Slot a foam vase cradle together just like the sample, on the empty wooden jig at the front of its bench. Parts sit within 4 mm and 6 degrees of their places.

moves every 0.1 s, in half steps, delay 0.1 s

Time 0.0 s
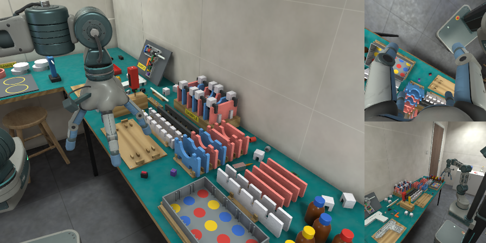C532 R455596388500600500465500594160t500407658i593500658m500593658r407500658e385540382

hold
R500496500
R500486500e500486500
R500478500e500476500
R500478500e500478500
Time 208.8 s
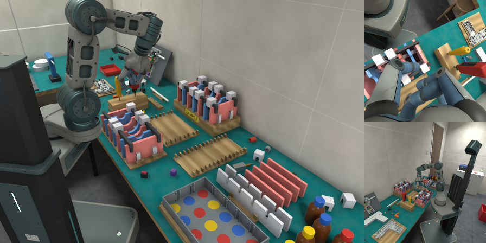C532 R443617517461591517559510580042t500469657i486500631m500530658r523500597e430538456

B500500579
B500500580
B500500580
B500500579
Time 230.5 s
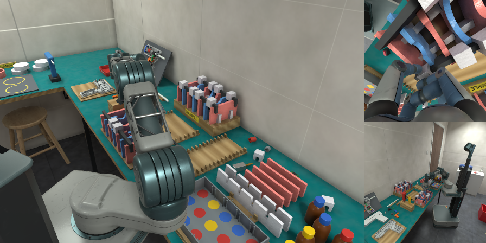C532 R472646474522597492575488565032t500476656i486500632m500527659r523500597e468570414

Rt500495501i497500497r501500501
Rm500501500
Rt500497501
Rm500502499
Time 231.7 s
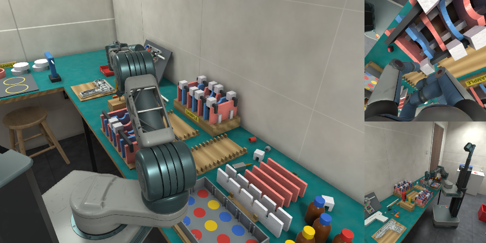C532 R472638474522597492575488565042t500470658i486500631m500530658r523500597e469564414

R530488496500498503500t500498500i513500512m500502500r492500525e515498490
R562478493501494504500i543500525r452500557
R589488489502494506500t500499500i541500523
R602508488501494507500i531500513r454500546
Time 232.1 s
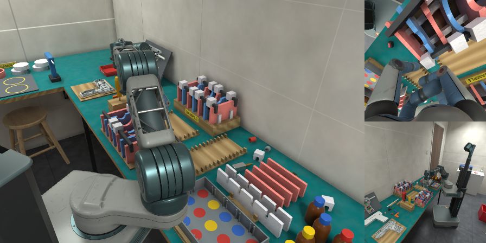C532 R478636473521598493574489566044t500468658i501500645m500531658r520500609e472563412

R609518488501494507500r469500518
R609520488501492507500
R609520488502492506500e550520479
R609522488502492506500i501500500e551524484
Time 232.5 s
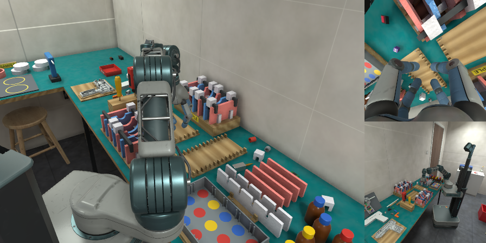C532 R500638471516599494571493570045t500468658i531500657m500532658r472500656e483564407

R609520488502492509500r498500501e558524486
R609520488502494509500e562522490
R609522488502494506500e560524494
R609520488502494506500e563528497
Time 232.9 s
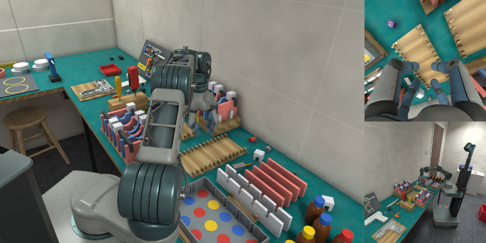C532 R523643468511599496568496574045t500468658i532500658m500532658r468500657e495569404

R608520486502492506500
R609522488502492506500
R608522489502494506500
R608520489505494506500
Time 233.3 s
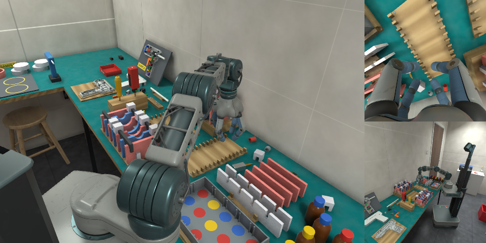C532 R546647465506600497564498577045t500468658i532500658m500532658r468500657e509575405

R609522488505492506500
R604524487502492506500e571542511
R582532492501494504500
R555536494
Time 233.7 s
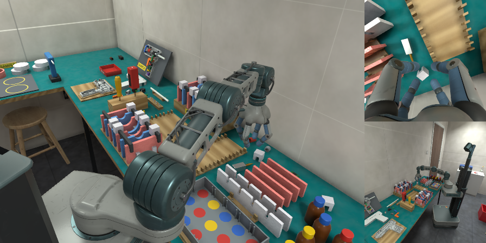C532 R569652463501600499559500580045t500468658i532500658m500532658r468500657e525583406

R527524495503500500500
R507512499
R500504500
hold
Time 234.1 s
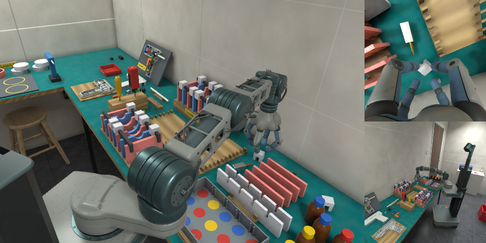C532 R577658462500600500558500581045t500468658i532500658m500532658r468500657e530587407

hold
hold
R502516499
R504534499
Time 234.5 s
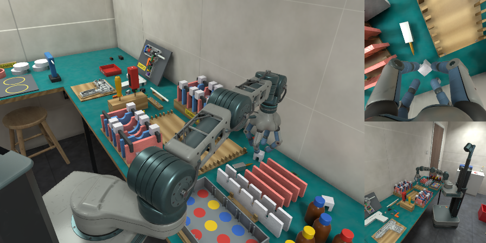C532 R577658462500600500558500581045t500468658i532500658m500532658r468500657e530587407

R504538499
R500528500500498500500
R498516501
R500510500
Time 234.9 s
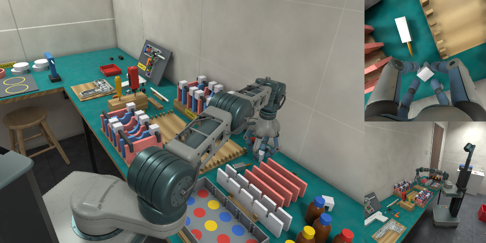C532 R577665462500600500558500582045t500468658i532500658m500532658r468500657e531590407

R500504500
hold
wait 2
Rt500505500i495500500m500495500r505500500
hold
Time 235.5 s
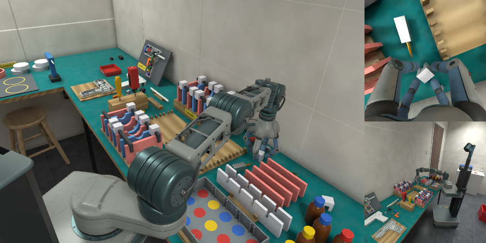C532 R577666462500600500558500582045t500468658i532500658m500532658r468500657e531590408

Rt500505500i495500500m500495500r505500500
Rt500501500i499500500m500499500r501500500
Rt500502499i497500499m500497499r503500499
Rt500502500i497500500m500497500r503500500
Rt500502499i497500499m500497499r502500499
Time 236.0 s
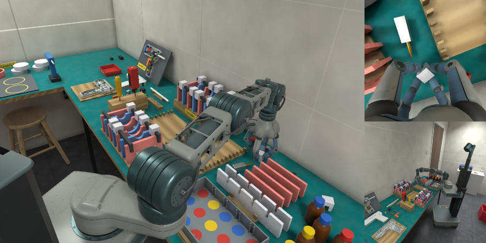C532 R577666462500600500558500582035t500473657i527500657m500527657r473500657e531590408

Rt500501500
R500496500r502500499
R500472500e499492498
R493450498500498500500t500501500e494482492
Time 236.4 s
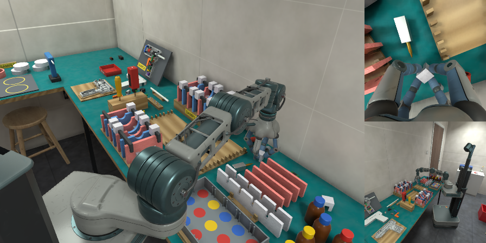C532 R577666462500600500558500582030t500475657i525500657m500524657r474500657e531590408

R458448490500488500500
R422458481500478500500
R400472476500474500500
R396478477498472501500
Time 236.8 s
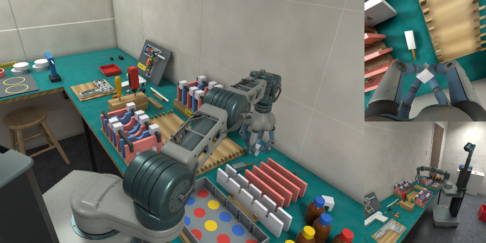C532 R569656460500600500551500586029t500476657i525500657m500524657r475500657e525584403

R394482479498472501500e431468461
R394482479498472501500
R394482479498472501500
R395484480500472503500
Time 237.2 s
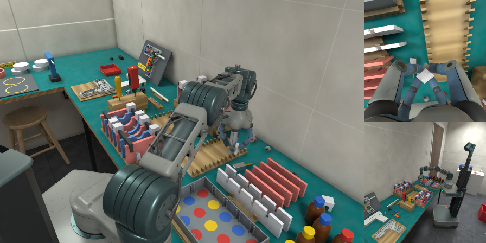C532 R546651455501600500532500595029t500476657i525500657m500524657r475500657e510576394

R395482483500472503500
R393482487498472501500
R393482493498472501500e447448479
R394482494498472501500e456444484
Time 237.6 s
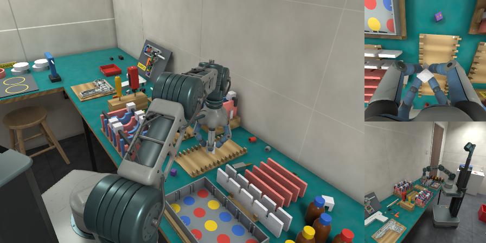C532 R524648452501600500512500599029t500476657i525500657m500524657r475500657e495567387

R394480497498472501500e464440488
R393480500498472501500e472444495
R394482507498472501500e476454499
R394484510500472503500e479466507
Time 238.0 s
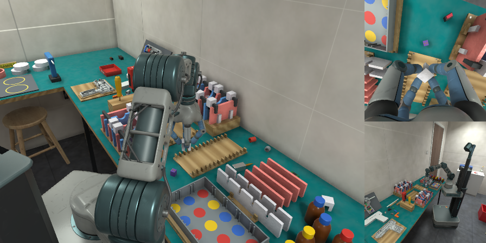C532 R501644451501600500491500600029t500476657i525500657m500524657r475500657e487555384

R394482513500472503500e483470514
R396482516500472500500e485472520
R398482517500472500500e486476527
R395484517498472501500e487480534
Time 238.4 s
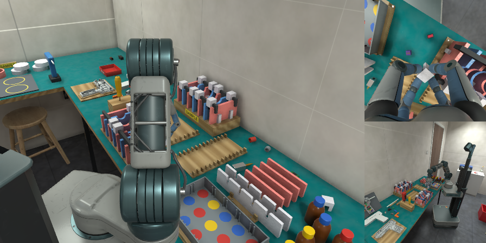C532 R478640454500600501471500596029t500476657i525500657m500524657r475500657e483547387

R395482517498472501500e481488537
R399484519500474500500
R416490515500478500500
R440500508498484501500
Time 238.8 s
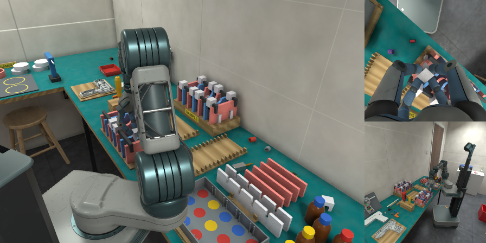C532 R456636457500600500452500588029t500476657i525500657m500524657r475500657e478545394

R468506506
R490506500500496500500
hold
R501500502501500502500
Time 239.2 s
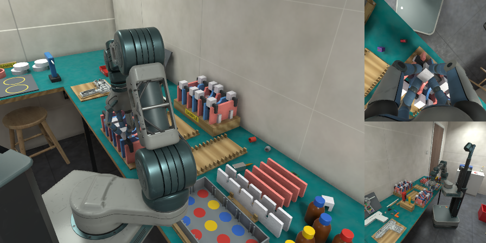C532 R448637459500600500445501584029t500476657i525500657m500524657r475500657e475546398

R501500502
hold
hold
hold
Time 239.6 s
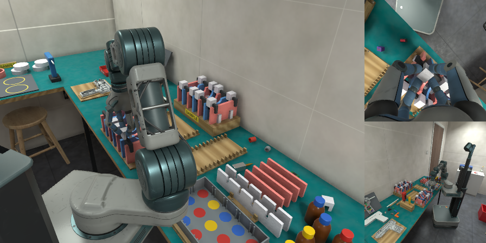C532 R448637459500600500445500584029t500476657i525500657m500524657r475500657e476546397

R501512502
R504522502
R504526502502500499500
R501522502e500496510
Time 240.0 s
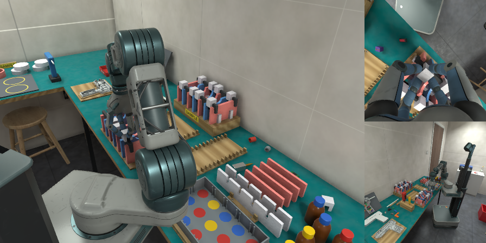C532 R449640459500600500445500584029t500476657i525500657m500524657r475500657e475546398

R499522498e500496510
R498520501e498504507
R500510500
R500502500
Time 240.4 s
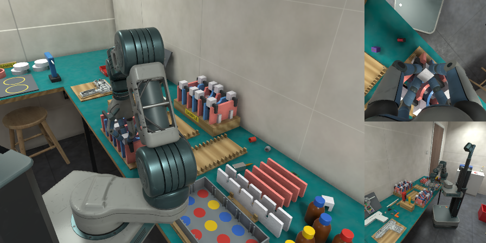C532 R449644459500600501445500584029t500476657i525500657m500524657r475500657e475547400

hold
hold
hold
Rt500499500i500500499m500501500r499500500
Rt500495500i504500500m500504500r496500500
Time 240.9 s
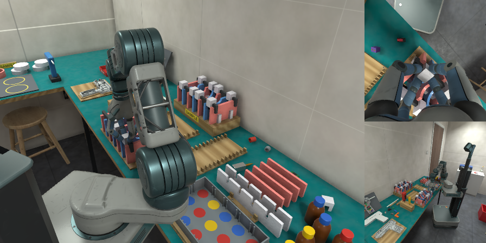C532 R449644459500600501445499584029t500476657i525500657m500524657r475500657e475547400

Rt500492501i506500501m500507501r494500501
Ri506500501m500507501r494500501
hold
Rt500497500
